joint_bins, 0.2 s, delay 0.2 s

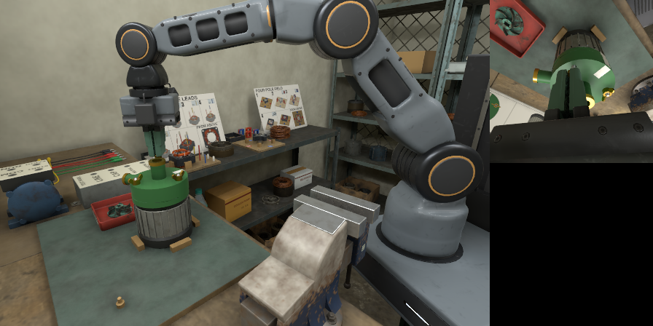R joints 20 32 67 0 81 -96, 564 -187 1102, 0 0 -100, -97 25 0, 2. Torso joints 499. Base. Camera 546 368 1259, -26 -90 -34, -96 29 -2

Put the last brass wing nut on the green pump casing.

128 128 130 128 126 119 8 128 128 128 128
